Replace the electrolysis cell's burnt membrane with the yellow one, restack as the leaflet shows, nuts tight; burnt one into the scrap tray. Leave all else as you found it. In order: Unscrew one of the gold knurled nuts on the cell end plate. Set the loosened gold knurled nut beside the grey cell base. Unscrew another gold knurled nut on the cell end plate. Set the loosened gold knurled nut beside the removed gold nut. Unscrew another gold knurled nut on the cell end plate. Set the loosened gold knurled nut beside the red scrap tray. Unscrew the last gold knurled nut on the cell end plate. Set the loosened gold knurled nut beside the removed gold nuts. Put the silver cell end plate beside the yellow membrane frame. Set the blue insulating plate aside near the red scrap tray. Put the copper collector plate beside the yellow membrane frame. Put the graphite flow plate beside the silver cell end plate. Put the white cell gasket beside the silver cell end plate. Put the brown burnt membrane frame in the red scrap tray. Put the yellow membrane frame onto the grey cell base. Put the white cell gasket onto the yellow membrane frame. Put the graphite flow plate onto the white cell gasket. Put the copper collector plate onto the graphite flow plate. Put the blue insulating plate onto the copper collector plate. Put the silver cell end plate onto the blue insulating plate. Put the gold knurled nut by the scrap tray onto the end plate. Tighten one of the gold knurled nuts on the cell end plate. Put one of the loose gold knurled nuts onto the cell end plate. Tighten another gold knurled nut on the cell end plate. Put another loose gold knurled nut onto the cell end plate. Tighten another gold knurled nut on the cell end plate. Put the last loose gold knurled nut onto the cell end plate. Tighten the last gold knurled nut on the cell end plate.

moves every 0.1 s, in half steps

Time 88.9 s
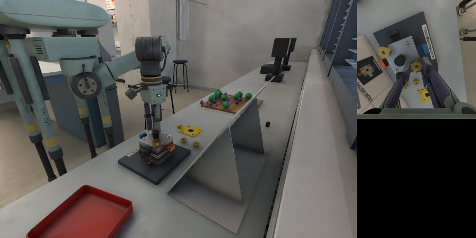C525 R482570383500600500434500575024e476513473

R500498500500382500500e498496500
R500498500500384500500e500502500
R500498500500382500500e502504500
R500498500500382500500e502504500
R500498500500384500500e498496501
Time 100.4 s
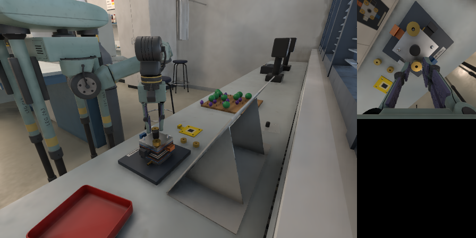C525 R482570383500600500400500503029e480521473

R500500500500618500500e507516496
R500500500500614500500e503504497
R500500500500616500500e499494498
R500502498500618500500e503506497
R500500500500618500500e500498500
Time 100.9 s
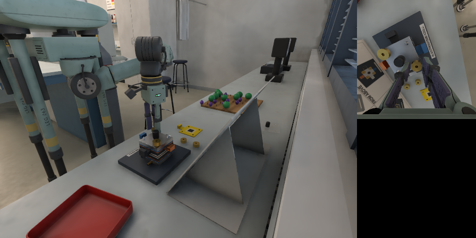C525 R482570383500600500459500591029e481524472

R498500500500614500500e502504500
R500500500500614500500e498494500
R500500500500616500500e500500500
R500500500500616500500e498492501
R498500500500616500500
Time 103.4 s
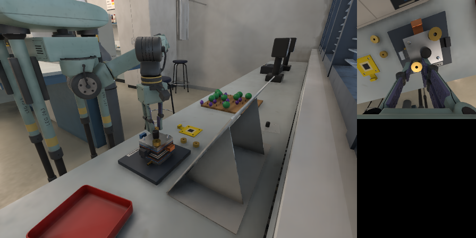C525 R482570383500600500421500438024e475511474

R500498500500496500500
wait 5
R500496502
hold
hold
R500500500
hold
hold
hold
R500498500500550500510
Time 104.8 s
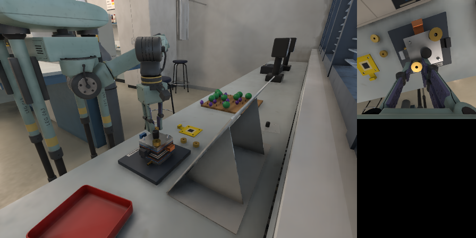C525 R482570383500600500422500438024e475510474

R500496500500598500505
R500496500500614500500
R500496500500616500500
R500496500500618500500
R500500500500620500500e507518496
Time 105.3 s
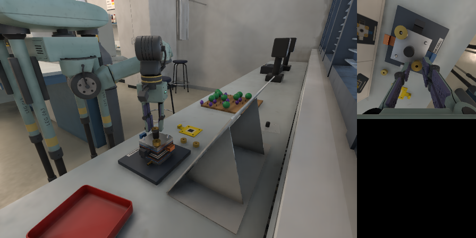C525 R482570383500600500406500534029e480523473

R498502500500618500500e503508497
R498500500500614500500e500498500
R498500500500618500500e503504497
R500502500500618500500e498494500
R500502500500616500500e500502498
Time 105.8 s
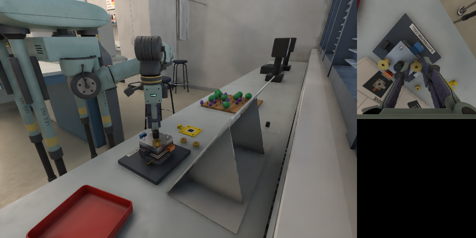C525 R481570383500600500489500599029e481523472

R500500500500618500500e500498500
R498500500500618500500e502506499
R500500502500616500500e498496500
R500500500500618500500e502506499
R500498500500600500492
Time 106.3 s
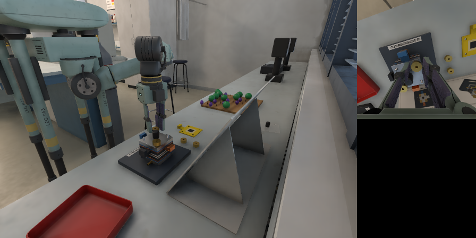C525 R481570383500600500584500554029e481524472

R500500500500518500500
R500500500500432500500
R500500500500390500500e482450508
R500500500500382500500
R500500500502384500496
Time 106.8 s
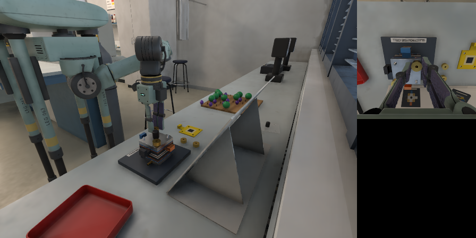C525 R481570383500600500547500588024e478518473

R500500500502386500500
R500500500500382500500e489478502
R500500500500382500500e500504500
R500500500500384500500e500500500
R500500500500384500500e502504500
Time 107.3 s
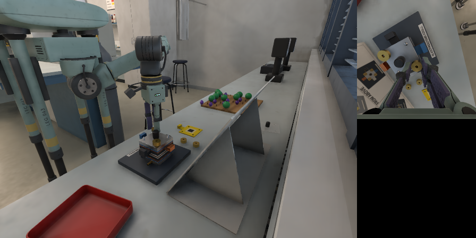C525 R482570383500600500443500582024e476512473

R500500500500382500500e500498500
R500500502500382500500e500502500
R500500502500382500500e500504500
R500500502500384500500e498498500
R500500502500382500500e498496500
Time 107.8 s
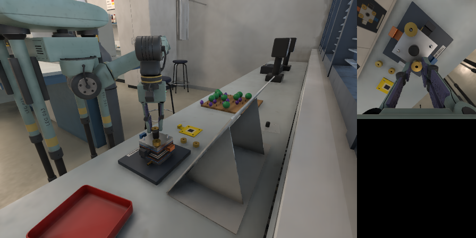C525 R482570383500600500401500486024e476512474

R500500502500398500510e500502500
R500500502500480500505
R500500500500570500500
R500500500500612500500
R500500500500618500500
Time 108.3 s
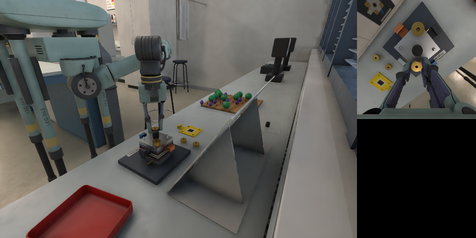C525 R482570383500600500400500491024e479519473

R500500500500618500500e514534493
R500500500500618500500e507516496
R498500500500618500500e502504500
R498502500500620500500e500500498
R500502500500618500500e499496498
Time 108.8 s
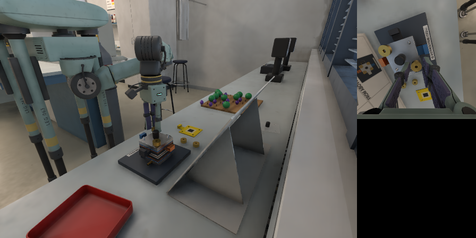C525 R481570383500600500449500586029e481524473

R500500500500614500500e500500498
R500500500500618500500e500500498
R500500500500618500500e500500498
R500500500500618500500e500500498
R498500500500618500500e500498500
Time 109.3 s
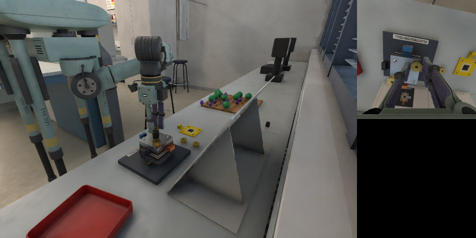C525 R481570383500600500553500585029e481524472

R498500500500618500500
R500500500500602500492
R502500500500518500500
R500500500500432500500
R500500500500390500500e482448508
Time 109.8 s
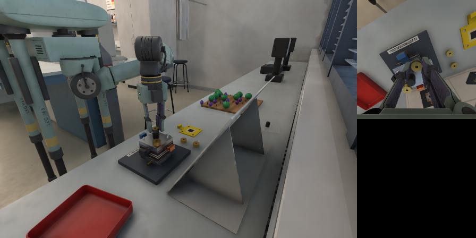C525 R481570383500600500581500558025e481525472

R500500500500382500500
R500500500502384500496
R500500500502380500500
R500500500500382500500e487472501
R500500500500386500500e493486503
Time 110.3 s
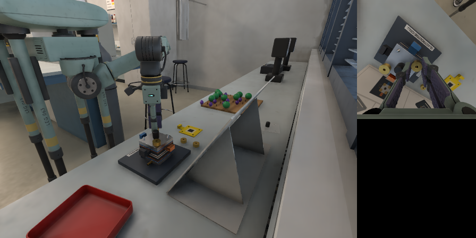C525 R482570383500600500484500599024e477513473

R500500500500382500500e500500500
R500500500500380500500e500500500
R500500500500382500500e500502500
R500500500500386500500e502506500
R500500502500384500500e498498501
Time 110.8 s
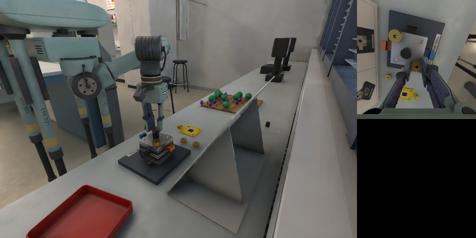C525 R482570383500600500404500529024e476513473

R500500502500384500500e498496501
R500500502500380500500e496492501
R500500500500398500510e504508499
R500500500500476500505e515534497
R500500500500558500500
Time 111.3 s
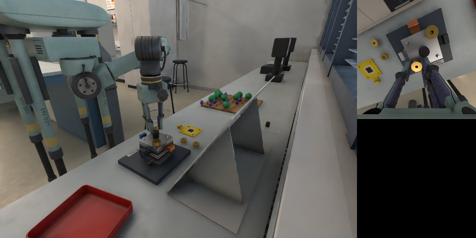C525 R482570383500600500413500451028e477515473

R500500500500598500500
R500500500500604500500
R500500500500606500500e510524494
R499500498500606500500e503504495
R498500500500604500500e503506497
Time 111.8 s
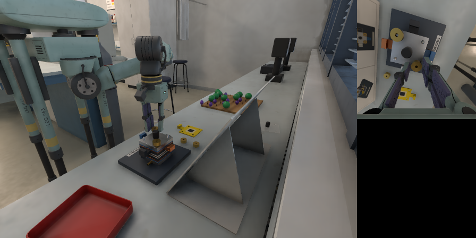C525 R481570383500600500410500544029e480523473

R500502500500596500500e500498500
R500502500500562500500
R500500500500520500500
hold
hold
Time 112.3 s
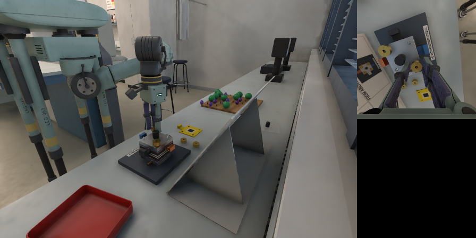C525 R481570383500600500439500580029e481523473

hold
hold
hold
R500502500
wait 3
R500500500500456500488
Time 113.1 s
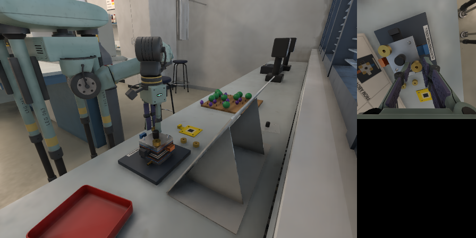C525 R481570383500600500436500577029e481524473

R500500500500412500500
R500498500500396500500
R500498502500396500500
R500498502500396500500
R500498502502396500500e492480500
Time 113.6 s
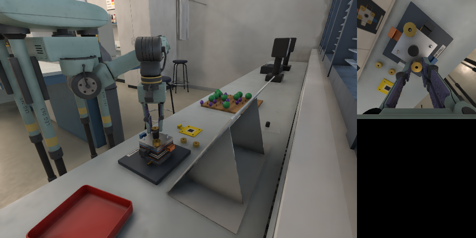C525 R482570383500600500400500490024e476512474

R500498502502398500490e502504499
R500498500500402500500e502506500
R500494500500438500500
R500492500
R500494500
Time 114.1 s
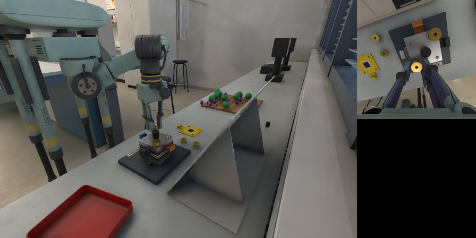C525 R482569383500600500422500438024e476512473

hold
hold
R500488500
R500474500
R495468495500502500500
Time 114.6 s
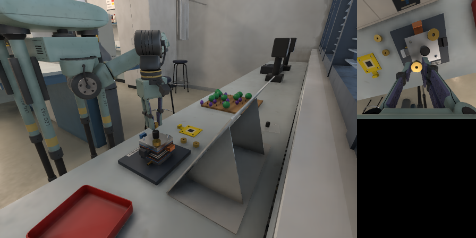C525 R481565383500600500421500438024e475510473

R487470485500504500500
R470482462500514500500
R449494439500522500500e542512436
R436510421500528500500e555528412
R428524413500532500500e549518396
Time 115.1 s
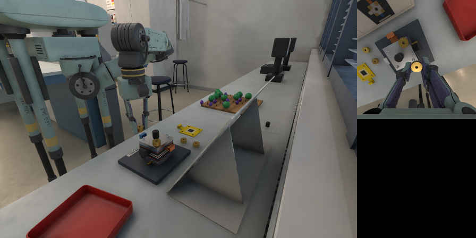C525 R469564368500600500411500454024e483511460

R423546410500532500500
R428568413498530500500
R439582426498526501500
R455582446498520501500
R474578469498512501500
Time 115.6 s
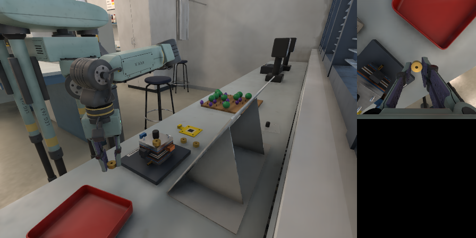C525 R453583349500600501403500476024e491516431

R490568489
R499548498
R502524500
R502508500
R502504500
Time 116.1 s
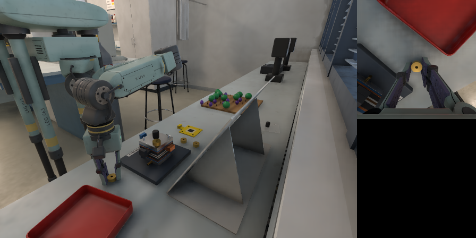C525 R453592348500600500403500477024e492521429

hold
R500500500
hold
hold
R500500500500500500512
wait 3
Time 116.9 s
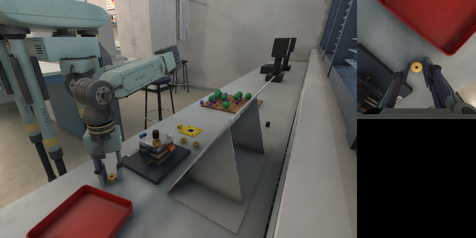C525 R453592348500600500403500477036e492521429

hold
hold
R500494500
R500486500
R503464503500502500500
R509434504500504500500
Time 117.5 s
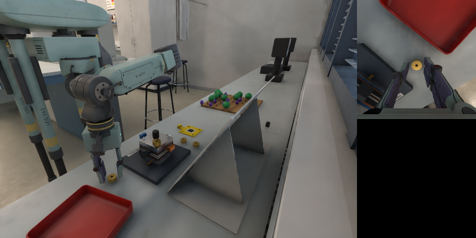C525 R453588348500600500403500477036e492519430

R530410513500512500497
R555402527500522500497e490484551
R579410539500530500496
R596430545502538500500
R600454548502538500500
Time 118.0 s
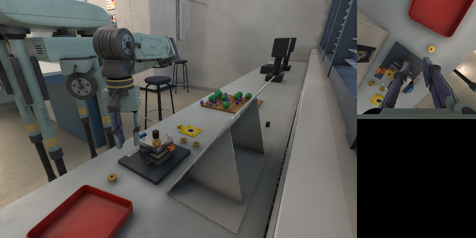C525 R469565356500600499400500500032e489516444

R594478545500536498500
R570496533500528498500
R539504519502516499497
R517506508502506499500
R506508501
